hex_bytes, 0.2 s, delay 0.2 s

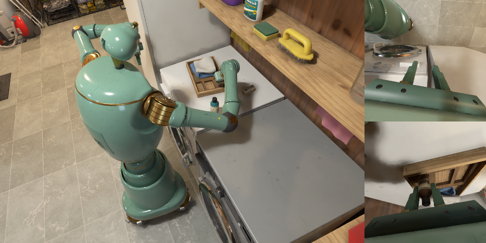R 134 916 1052, -13 84 53, -97 0 -23, 29. L -360 856 1230, -1 100 0, -22 0 98, 39. Base. Camera 1831, -8 77 64, 99 10 0

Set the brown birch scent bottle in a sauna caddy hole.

7DF7FC8297FF8FB804FFF800800800800800800A5B800800800
